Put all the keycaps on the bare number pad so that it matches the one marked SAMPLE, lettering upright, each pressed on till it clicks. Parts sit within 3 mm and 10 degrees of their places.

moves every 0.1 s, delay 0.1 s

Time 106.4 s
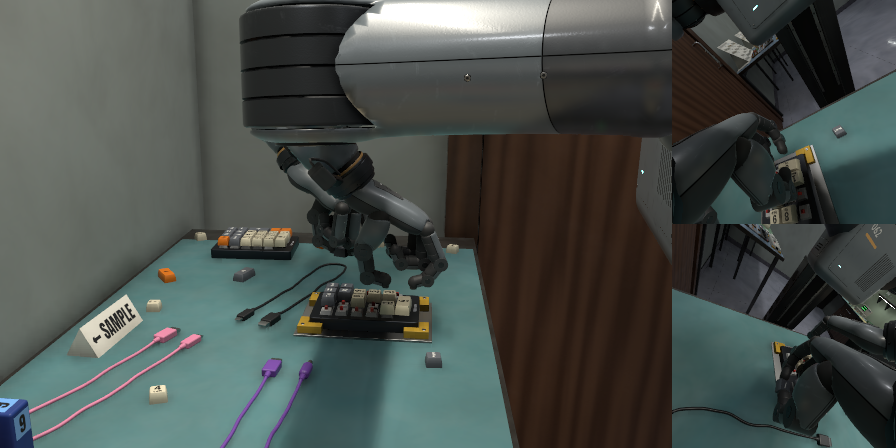C515 R501575477500600500579500439004t517531607i525559609m506544566r487542559e560508516 L520576446500600500400500491008t517471608i526436609m506456575r487460566e494508361

R502500452499480500500e475506480 L517507456
R502506467499486500500e480505483 L513511467
R501511481500491500500e487506488 L509513480
R500510492 L504511491
R500507498499499500500 L501507498
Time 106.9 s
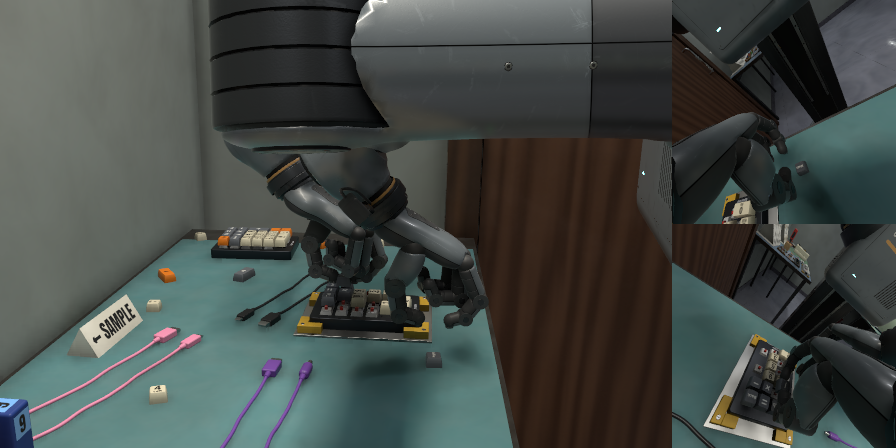C515 R501578455500600500595500468004t517531607i525559609m506544566r487542559e547512506 L527580426500600500401500490008t517471608i526436609m506456575r487460566e493506343

hold
hold
hold
hold
R500501500 L499507500500499500500
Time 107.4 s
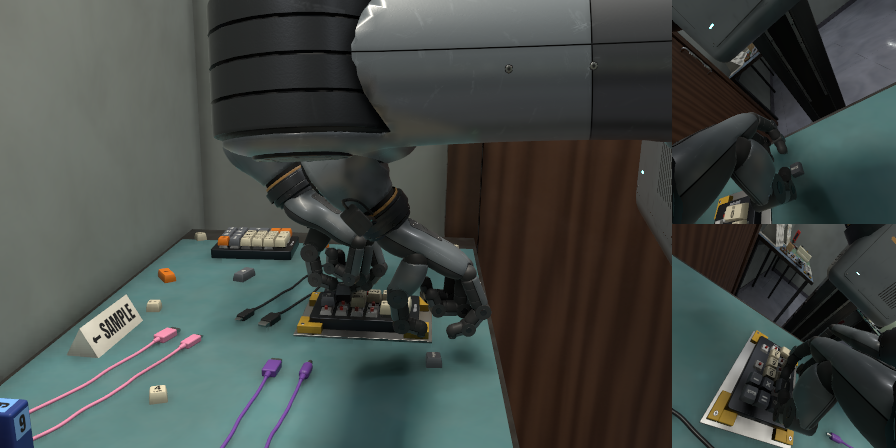C515 R501580454500600500595500468004t517531607i525559609m506544566r487542559e547513506 L527582426500600500401500490008t517471608i526436609m506456575r487460566e493507343

R500503500 L500514500
R500503500 L500517500
R500503500 L500515500
L500510500
R500501500 L500506500
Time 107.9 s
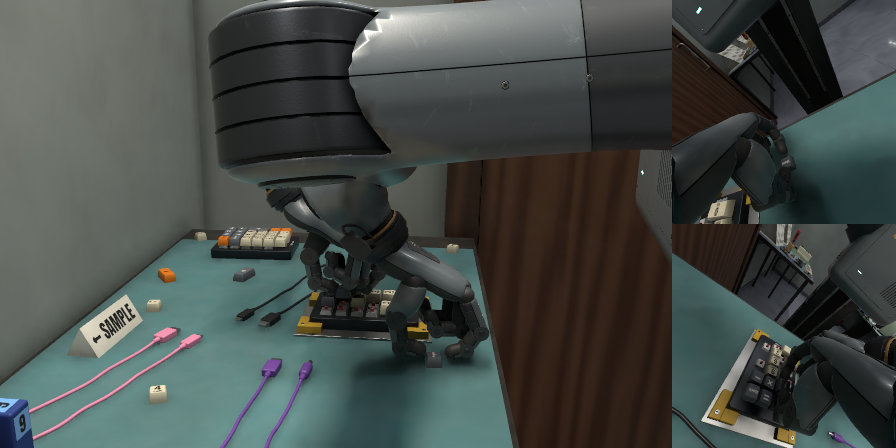C515 R501581454500600500595500468004t517531607i525559609m506544566r487542559e547513506 L527589426500600500401500489008t517471608i526436609m506456575r487460566e494511344

L500503500
hold
hold
Rt501502499i500498499 Lt500496500i500505500
Rt500501500i500499500
Rt500499500i500501500 Li500505500
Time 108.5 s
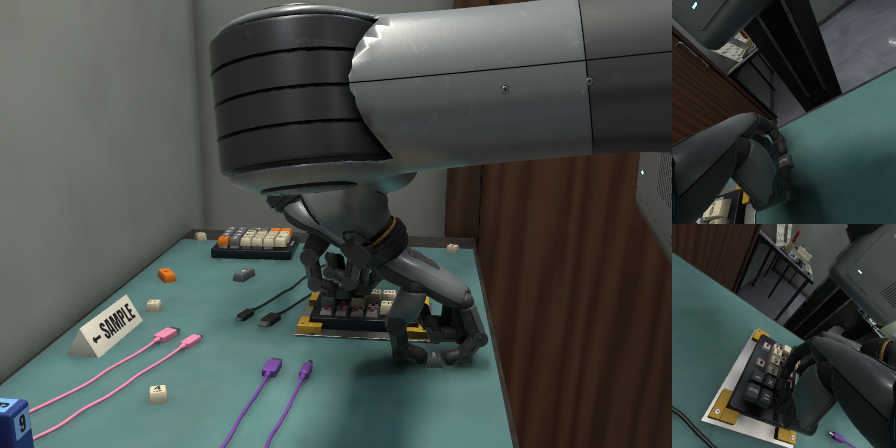C515 R501581454500600500595500468004t517531607i525559609m506544566r487542559e547513506 L527590426500600500401500489006t517470608i525438609m506456575r487460566e494512344

Rt500498500i500502500 Lt500502500i500501500
Rt500497500i500503500 Lt500500499i500502499m500500499r500500499
Rt500497500i500503500 Lt501499498i500503498m500500497r500500497
Rt500499500 Lt501496498i500504498
Lm500500497r500500497
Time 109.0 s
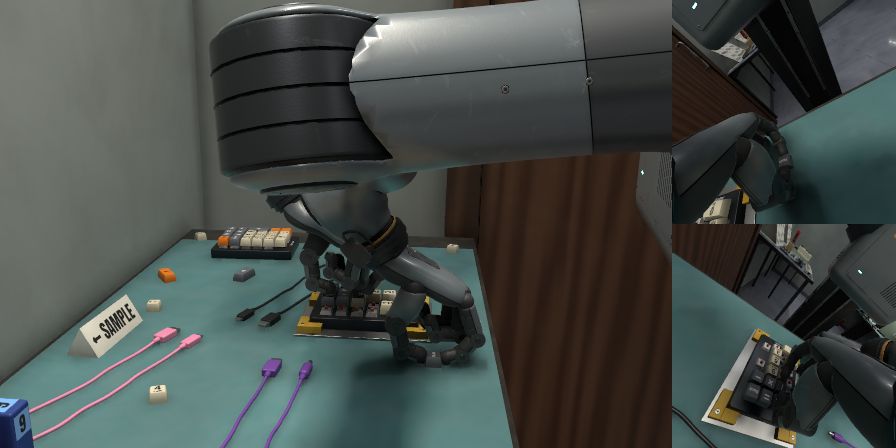C515 R501581454500600500595500468009t517528607i525563609m506544566r487542559e547513506 L527590426500600500401500489004t517469607i525441609m506456573r487459564e494512344

Lm500500497r500500497
Lt500497500m500500497
L500498500m500500497r500500497
L500494500m500500497r500499498
L501488500
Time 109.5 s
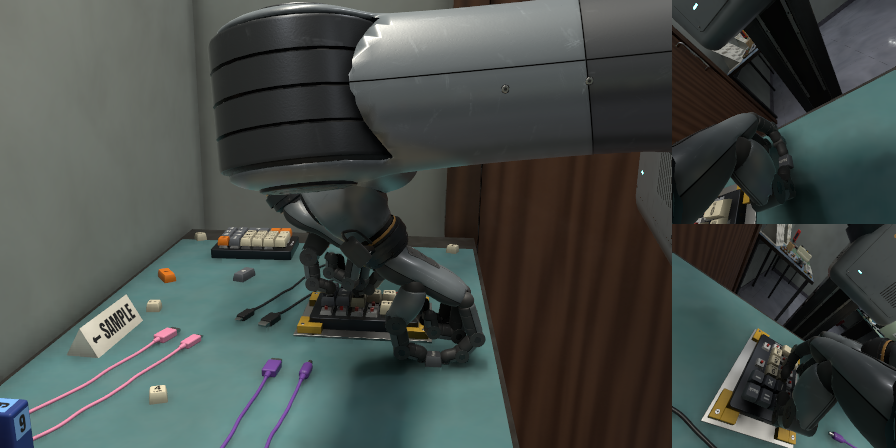C515 R501581454500600500595500468009t517528607i525563609m506544566r487542559e547513506 L527589426500600500401500489004t517469607i525441609m506456569r487459560e494512344

L501483500
L500481500e500489499
L500482500e499488497
Ri500501500m500500504r500499503 L500487500
Rm500500506r500499505
